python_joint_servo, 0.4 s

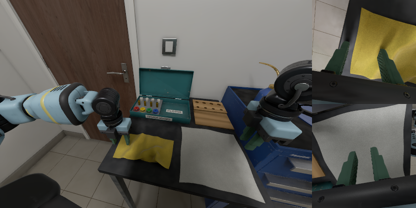R joints 147 38 -106 103 -70 85 -37, 502 -175 126, 1 1 -100, -99 -15 -1, 24. L joints 119 62 -88 126 90 -90 79, 418 267 23, 0 -2 -100, 26 -97 2, 50. Torso joints 359. Base. Head 20 36. Camera 213 30 417, 76 28 -58, 34 -94 0
right.servo_j([2.558, 0.660, -1.858, 1.796, -1.228, 1.486, -0.650])
right.gripper.move(0.024)
left.servo_j([2.076, 1.086, -1.538, 2.198, 1.570, -1.568, 1.376])
left.gripper.move(0.050)
torso.move(0.359)
base.move(0.000, 0.000, 0.000)
head.move(0.351, 0.620)

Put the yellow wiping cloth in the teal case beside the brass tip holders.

left.servo_j([2.072, 1.087, -1.539, 2.200, 1.566, -1.564, 1.376])
